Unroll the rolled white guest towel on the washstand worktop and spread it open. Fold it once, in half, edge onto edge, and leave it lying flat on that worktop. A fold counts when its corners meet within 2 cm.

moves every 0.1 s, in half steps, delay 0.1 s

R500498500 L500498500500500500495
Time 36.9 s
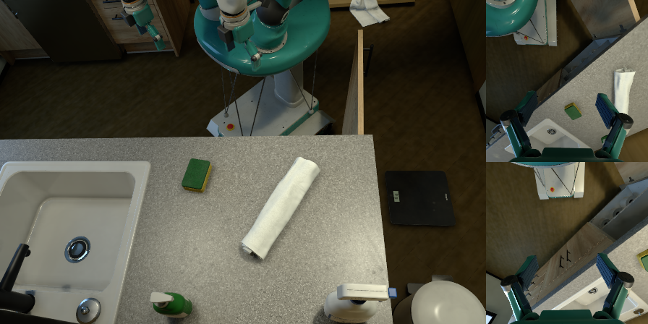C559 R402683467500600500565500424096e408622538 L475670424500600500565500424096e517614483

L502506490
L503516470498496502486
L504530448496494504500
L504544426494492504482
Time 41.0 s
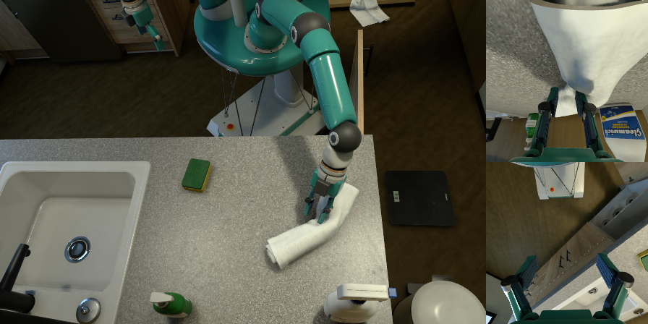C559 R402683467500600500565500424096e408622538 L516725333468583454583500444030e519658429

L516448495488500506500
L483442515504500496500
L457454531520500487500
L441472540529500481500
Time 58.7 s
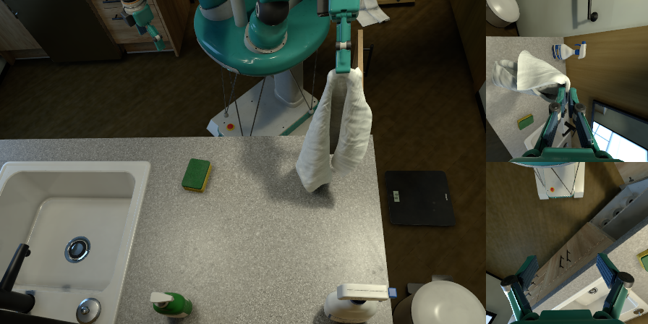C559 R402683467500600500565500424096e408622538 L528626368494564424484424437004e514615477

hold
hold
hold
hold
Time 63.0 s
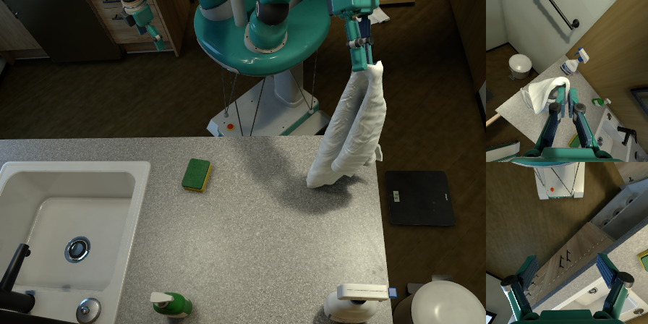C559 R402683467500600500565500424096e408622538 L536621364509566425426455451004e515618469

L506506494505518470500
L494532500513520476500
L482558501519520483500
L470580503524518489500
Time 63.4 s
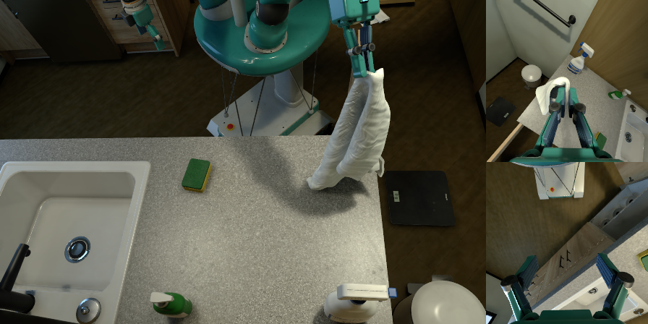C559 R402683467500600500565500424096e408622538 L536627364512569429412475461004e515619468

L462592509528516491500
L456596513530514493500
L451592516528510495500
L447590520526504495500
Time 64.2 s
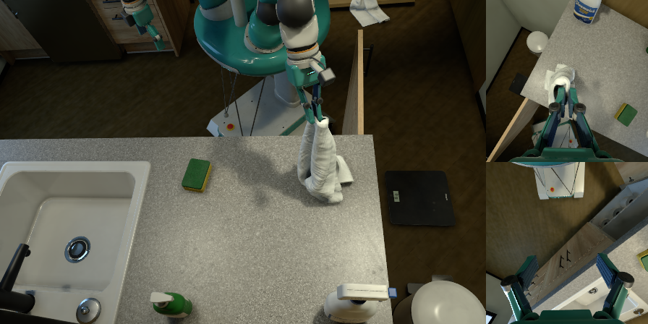C559 R402683467500600500565500424096e408622538 L514667370513591460406498465004e512619466

L443580524520494497500
L443574524516492495500
L443570522512490494500
L443566522510488494500
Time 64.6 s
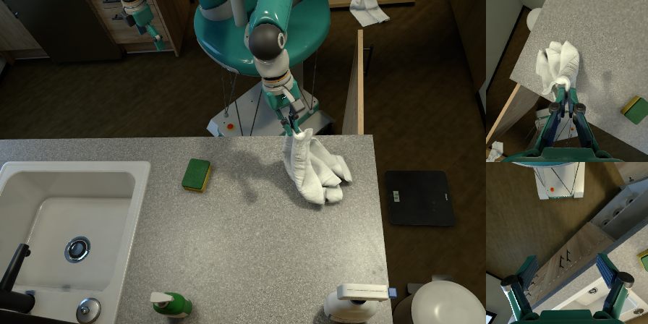C559 R402683467500600500565500424096e408622538 L501685375518595474408507461004e509621461

L445564522508486496500
L445562524508486496500
L443562524506486494500
L443562522506486494500
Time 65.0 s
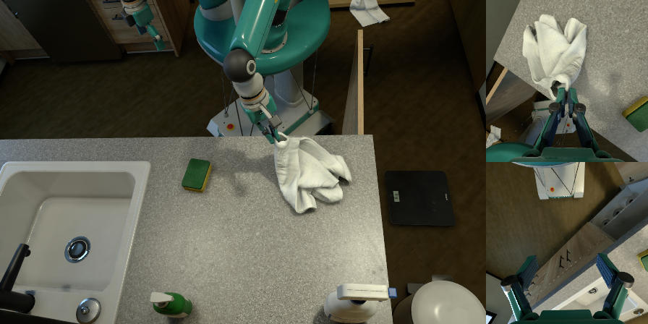C559 R402683467500600500565500424096e408622538 L489700380524595482413513452004e503623455

L443562522508486494500
L445564522508486494500
L445562522506486494500
L447560522506488496500
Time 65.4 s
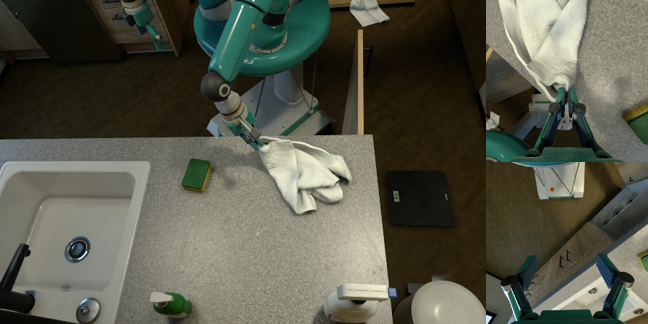C559 R402683467500600500565500424096e408622538 L476714385530595490419520444004e495629447

L451554520506488496500
L464540515504490496500
L476526511504494498500
L488510506
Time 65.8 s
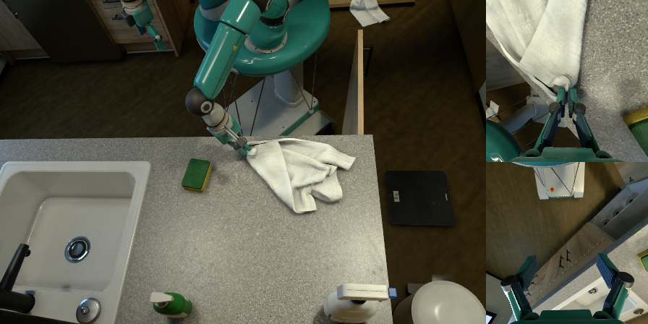C559 R401683467500600500565500424096e408622538 L467725389534594496425525439004e486635441

L498500502
hold
hold
hold
L500494500500500500510
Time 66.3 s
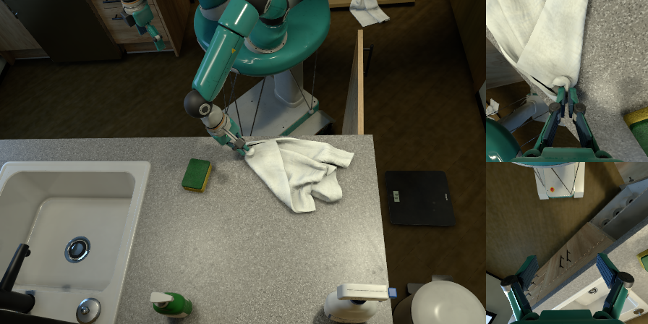C559 R402683467500600500565500424096e408622538 L466726389534594497425525439004e485636440

L500492500500500500522
L500490500
L500488502
L496478502
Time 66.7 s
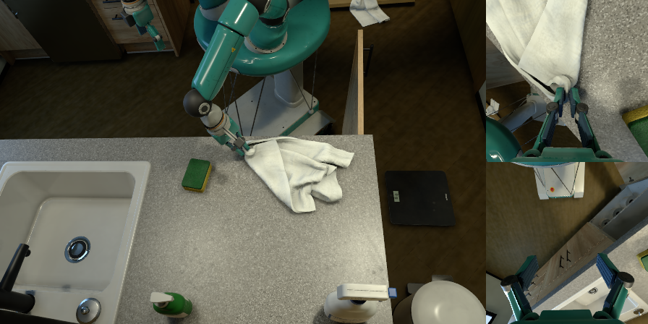C559 R402683467500600500565500424096e408622538 L466725389534594497425525439016e485636440

L492466502
L490448502498496502500
L492438502496490502500
L502446498496482504500
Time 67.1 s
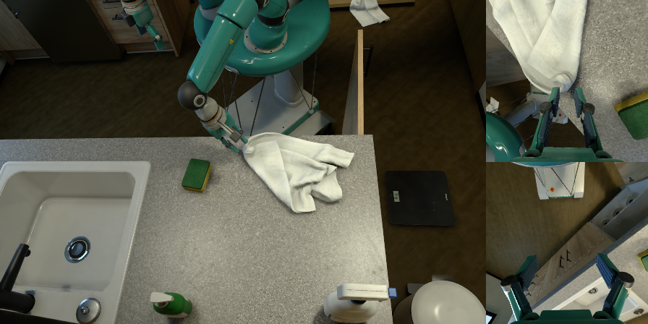C559 R401683467500600500565500424096e408622538 L464716389533594497426524437026e486634443

L512462494494474508500
L520474493492468508500
L524480493492466508500
L524482493492466510500
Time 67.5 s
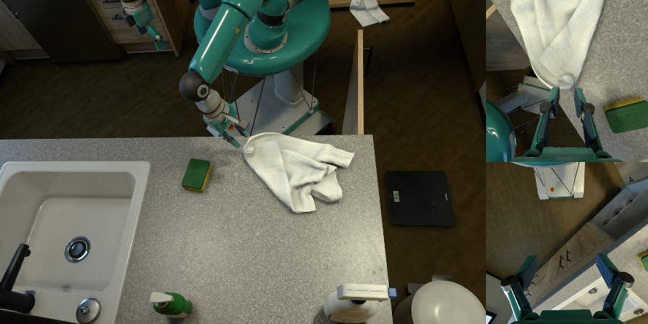C559 R402683467500600500565500424096e408622538 L466709388529596499440517422026e488631445

L526482493490466510500
L526482493490466510500
L524482493490466510503
L524482493492466510500
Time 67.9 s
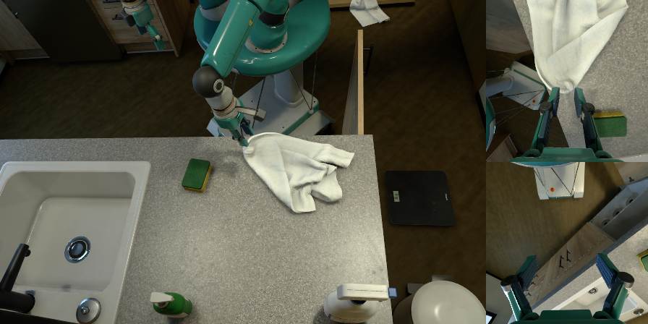C559 R402683467500600500565500424096e408622538 L472705386522598498461507408026e493629447

L526480493492466508500
L526480493492464508500
L524482493490464510500
L524482493490466510500
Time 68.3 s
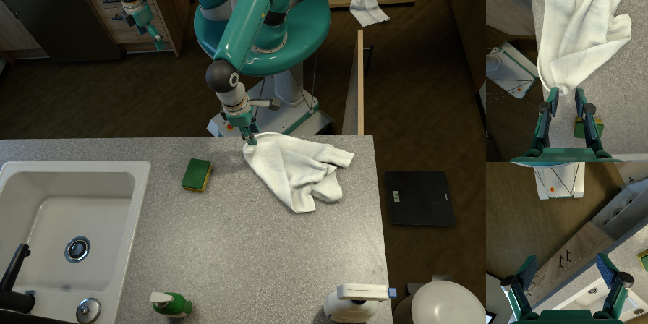C559 R402683467500600500565500424096e408622538 L477702385516599497487499401029e498627449

L526482493492466510500
L526482491492466508500
L524484491492466508500
L522488491492466508500
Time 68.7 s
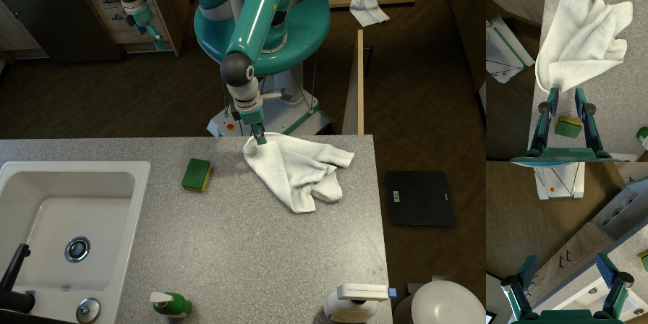C559 R402683467500600500565500424096e408622538 L483698383511599493514492401029e502625452

L520492489494466510500
L520496487494464510500
L520496487494464508500
L520494489494464508500
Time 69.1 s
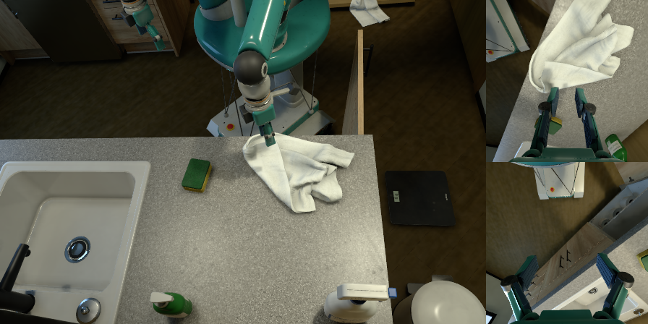C559 R402683467500600500565500424096e408622538 L487697380506599490541489409029e504625453

L520494489494466508500
L520496489496466508500
L520496489496464510500
L520496487494464510500
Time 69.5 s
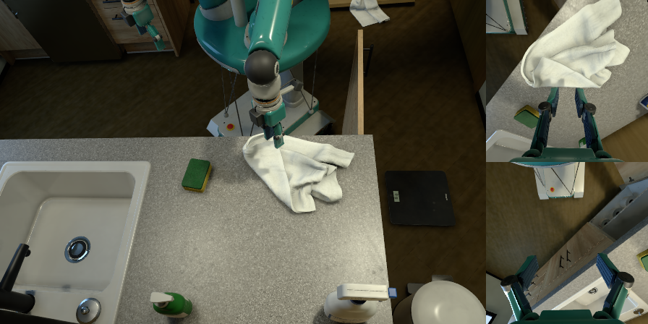C559 R402683467500600500565500424096e408622538 L492697377503599488564489424029e506625453

L520494487494466508500
L520496489496466508500
L520496489496464508500
L520496487494464510500
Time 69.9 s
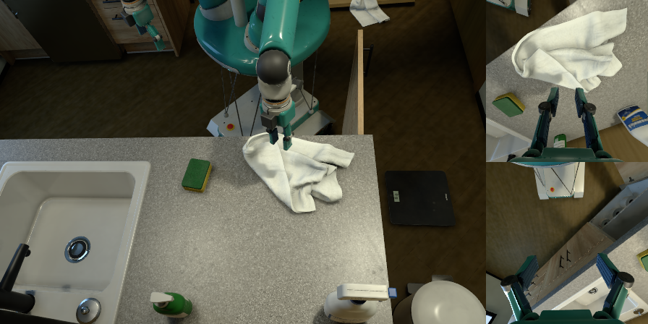C559 R402683467500600500565500424096e408622538 L496696374500599484583491445029e508625453

L520494487494464510500
L520494489494466508500
L520496487494466508500
L520496489496466508500
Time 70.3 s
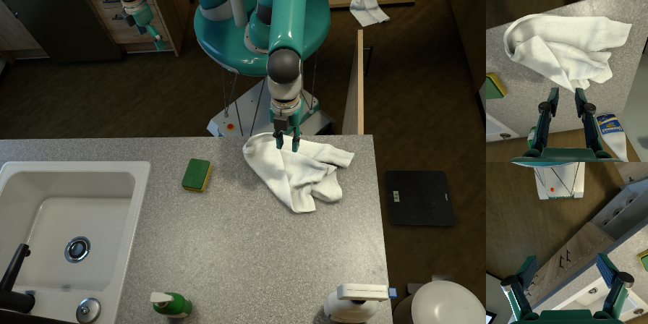C559 R402683467500600500565500424096e408622538 L501696371498598479595495470029e509625454

L518496489496468508500
L514496492496476506500
L508496496498486504500
L504496498498494502500
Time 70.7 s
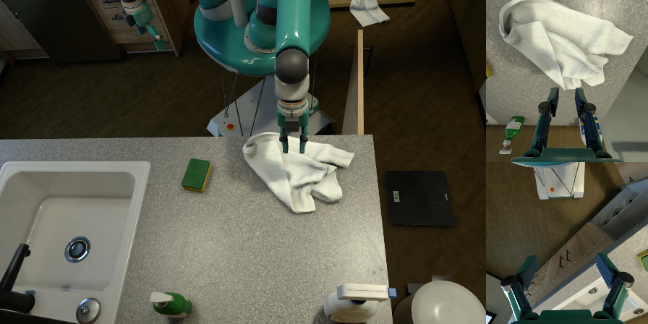C559 R402683467500600500565500424096e408622538 L504695369498597476600500490029e510626454

L502498500500498500500
hold
hold
L504512486498496500500
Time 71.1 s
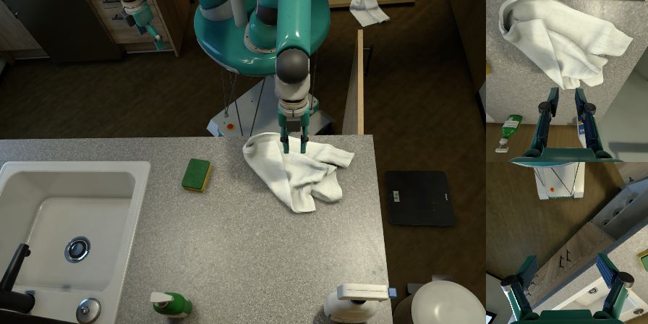C559 R402683467500600500565500424096e408622538 L504695369498597476600500492029e511626454

L511530468494492500500
L518550449492488500500
L520560435490484500500
L522566429488482500500
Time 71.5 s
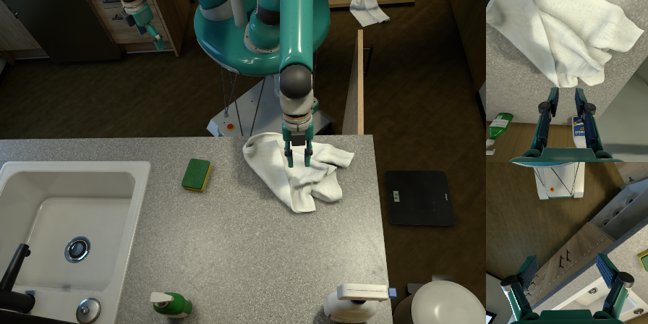C559 R402683467500600500565500424096e408622538 L507704360500596472600500499029e510630448

L522564431488482500500
L518550445490486500500
L513534460492490500500
L507516480496494500500
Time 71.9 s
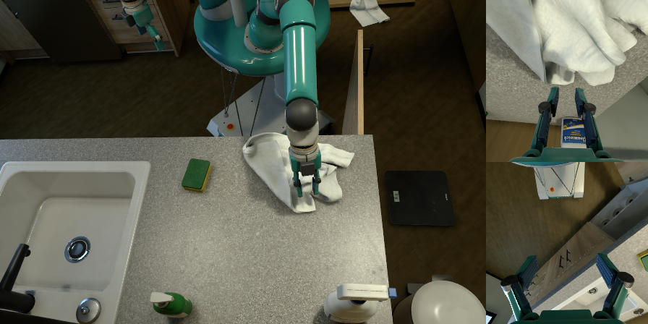C559 R402683466500600500565500424096e408622538 L511717347504594466599500511029e510641437

hold
hold
hold
L500504500
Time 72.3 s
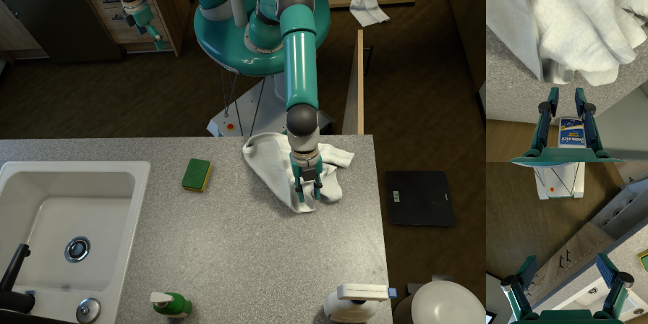C559 R402683467500600500565500424096e408622538 L511718345504593465599500513029e510643435

L502514498
L502524496
L502530496498500500503
L502532498
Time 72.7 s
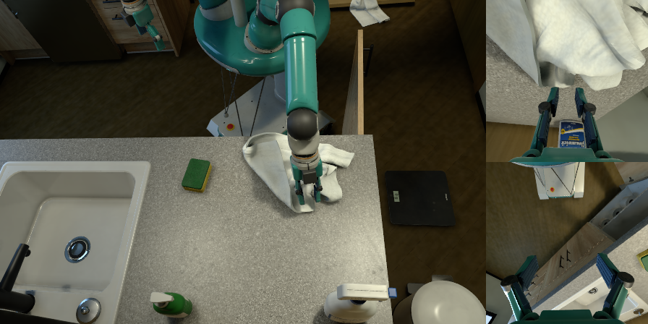C559 R402683467500600500565500424096e408622538 L512722345504593465599500513029e510645434

L502530498500500500500
L502524498
L502518498
L502508500
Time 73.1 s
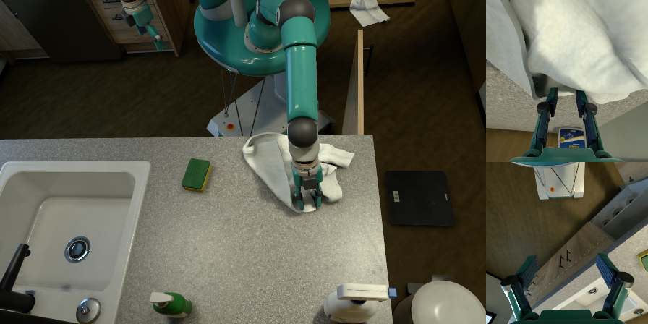C559 R402683467500600500565500424096e408622538 L512729344504593464599500513032e510648432

hold
hold
L502500500500500500490
L502500500500500500490
L502500500500500500490
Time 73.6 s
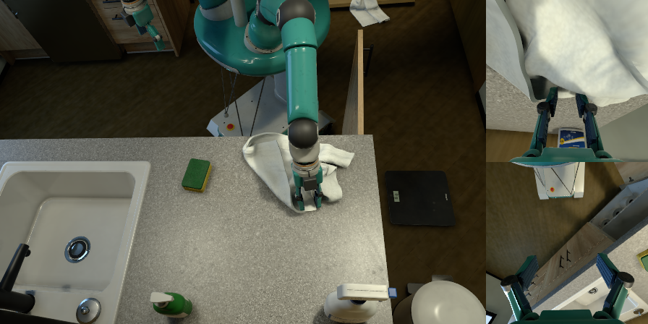C559 R402683467500600500565500424096e408622538 L512730344504593464599500513033e510648432

hold
L500500500500500498490
hold
hold
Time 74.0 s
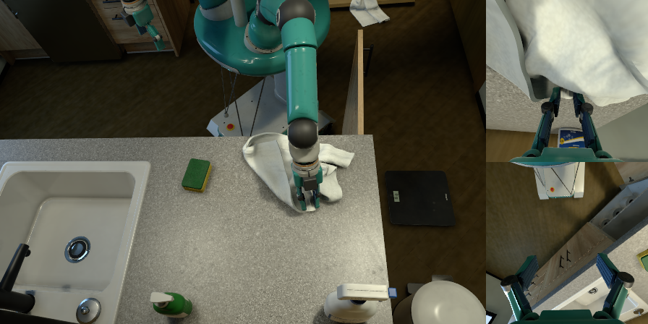C559 R402683467500600500565500424096e408622538 L512730344505593464599500513022e510648432

hold
L502500502500500500493
L502500502500500500493
L502500500500500500495
